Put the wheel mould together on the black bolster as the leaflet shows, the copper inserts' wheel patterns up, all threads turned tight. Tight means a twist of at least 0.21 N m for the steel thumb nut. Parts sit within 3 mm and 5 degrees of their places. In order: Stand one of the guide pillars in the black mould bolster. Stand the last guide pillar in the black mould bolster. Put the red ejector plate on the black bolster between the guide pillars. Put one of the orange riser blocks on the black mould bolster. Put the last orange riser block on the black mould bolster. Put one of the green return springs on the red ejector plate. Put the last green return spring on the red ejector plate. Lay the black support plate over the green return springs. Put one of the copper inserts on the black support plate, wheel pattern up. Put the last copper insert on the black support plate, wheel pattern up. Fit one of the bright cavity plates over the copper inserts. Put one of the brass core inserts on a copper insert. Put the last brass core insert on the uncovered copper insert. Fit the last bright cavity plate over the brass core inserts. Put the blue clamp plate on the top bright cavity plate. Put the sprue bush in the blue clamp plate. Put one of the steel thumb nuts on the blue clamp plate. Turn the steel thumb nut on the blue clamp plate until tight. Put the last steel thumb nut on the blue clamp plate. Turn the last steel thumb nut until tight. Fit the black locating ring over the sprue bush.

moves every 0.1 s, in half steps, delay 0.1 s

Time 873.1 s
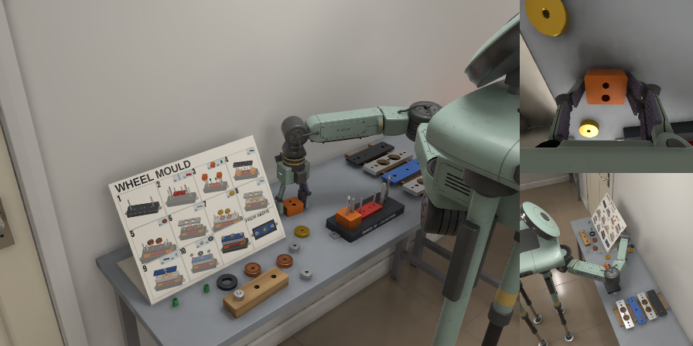C530 R523709563500600500586500550062e613642567

hold
hold
hold
hold
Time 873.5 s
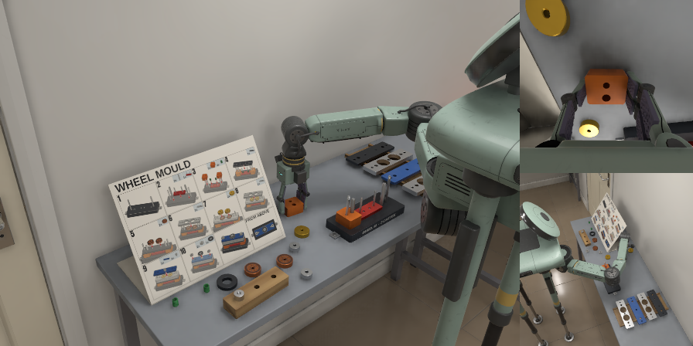C530 R523709563500600500586500550058e613642567

hold
hold
R502480501500504500500
R509458499500510500500
R532434501500522500500e534472491
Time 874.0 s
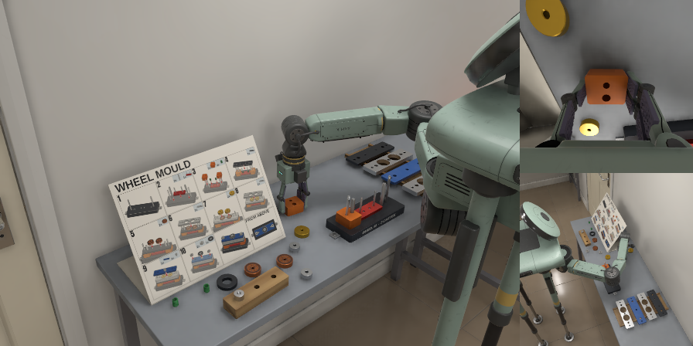C530 R523707563500600500588500548058e613642567

R556424500500536500500
R579426503500548500500
R592434504500554500500
R599446503498558499500
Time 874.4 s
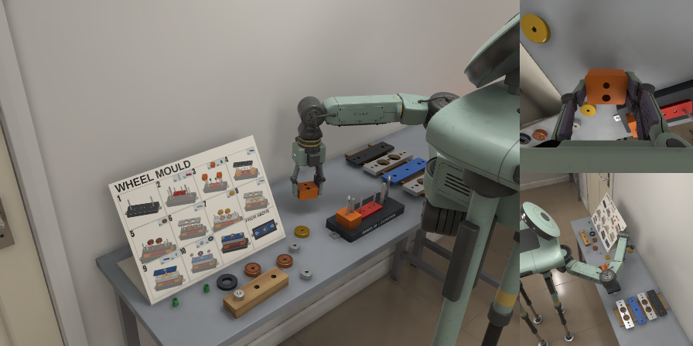C530 R538692563500600500598500518058e629633562

R603450503498562499500
R603454503500566500500
R602456505500564500500
R603456503499564497500
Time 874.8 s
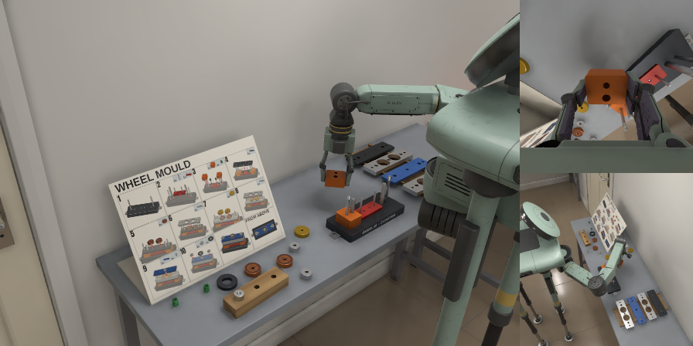C530 R560683564499600500596501473058e649626550

R605456504498564499500e585478428
R605458504498560499500
R603466503498554499500
R591480502499544497500
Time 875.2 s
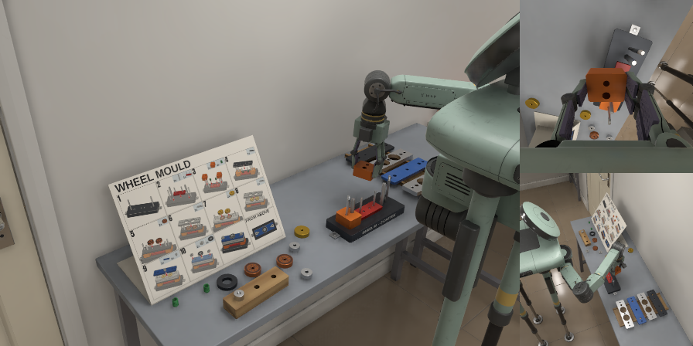C530 R581675564499600500576500436058e666622534

R577494503501534498500
R549510501500522500500
R525520502500514500500
R508516501
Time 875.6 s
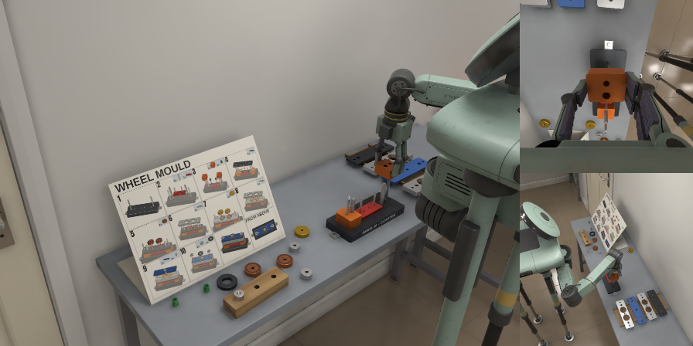C530 R593677564499600500563500423058e674623525

R502504501
hold
hold
R501498498
R501500498499500497500
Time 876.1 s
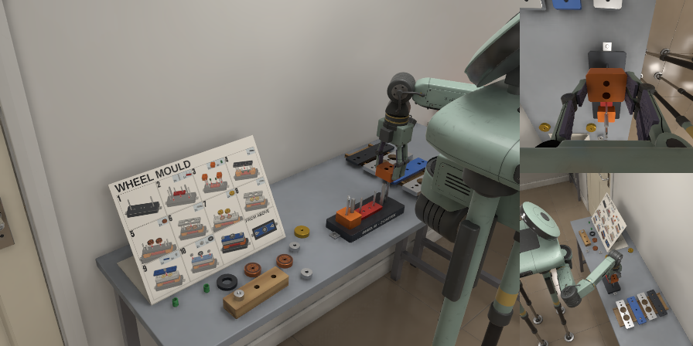C530 R593678564500600500563500422058e674623525

R503500499
R501500498
R501500498
R500500500
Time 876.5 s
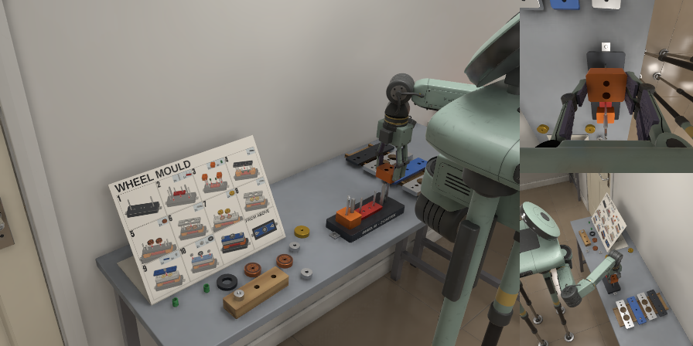C530 R593679564501600499563499422058e674623525

hold
hold
hold
R501510498
R500524500
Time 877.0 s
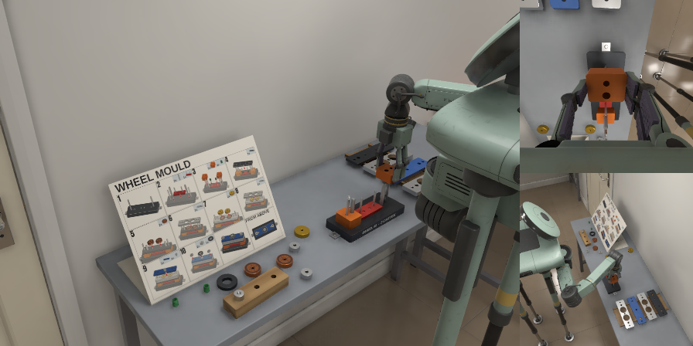C530 R593680564501600499563499422058e674624525

R500532500
R500532500
R501532498
R501532498e504520506
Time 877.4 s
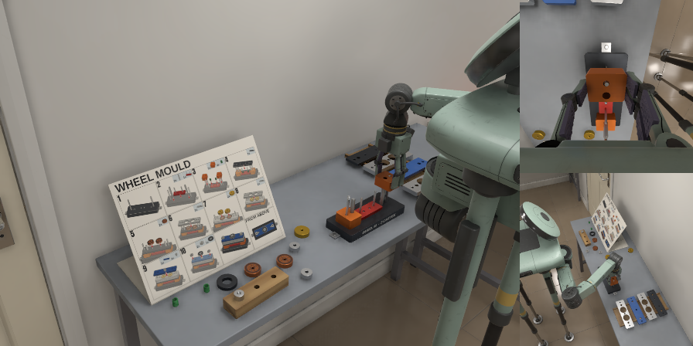C530 R593687564501600499563499422058e674627526

R500532500
R500532500
R500532500
R500530500
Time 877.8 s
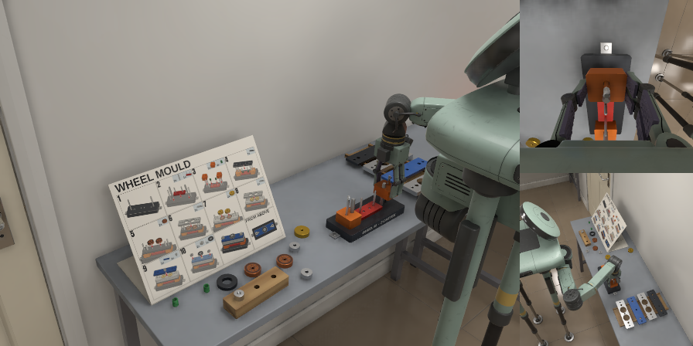C530 R593694564501600499563499422058e675630527

R500524500
R500520500
R501514498
R500510500
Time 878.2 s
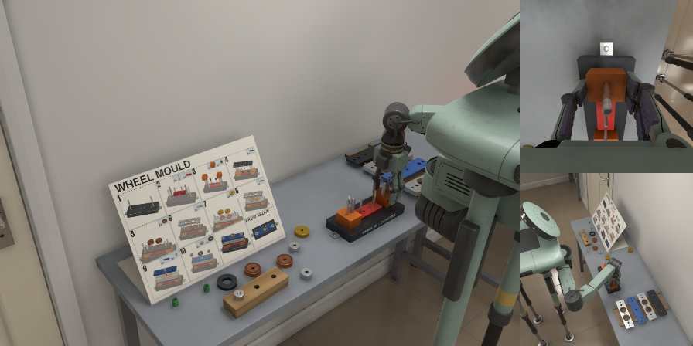C530 R593700564501600499563499422058e675632528

R500502500
hold
hold
R500500500500500500510
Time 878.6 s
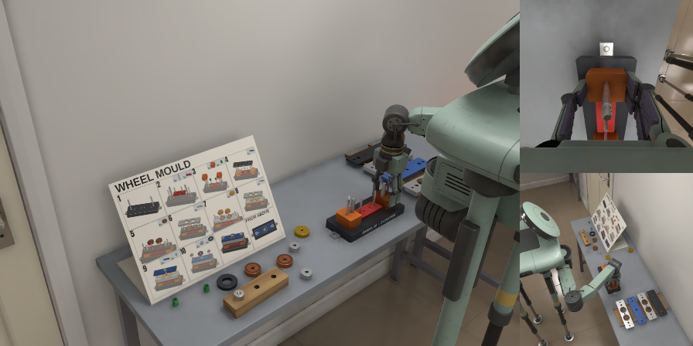C530 R593701564501600499563499422058e675633529

R500500500500500500508
hold
hold
hold
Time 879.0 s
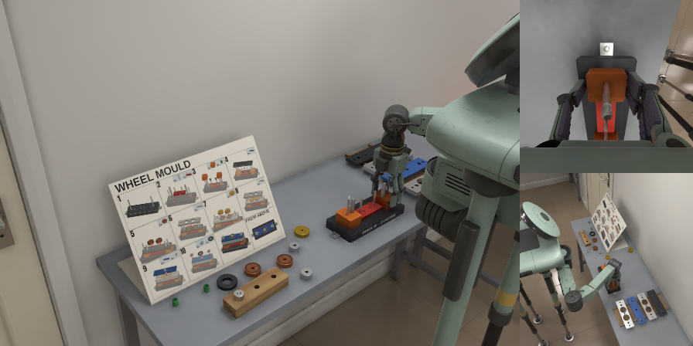C530 R593701564501600499563499422066e675633529

hold
R501478498
R501452498
R500422500
R500402500
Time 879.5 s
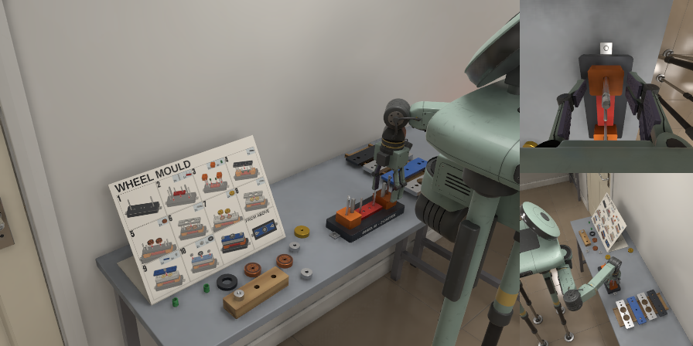C530 R593694564501600499563499422066e675631528

R494392498500498500500e489458491
R485394489500494500497e482458497
R455430468500488500500e470464515
R424468448498484499493e457482545
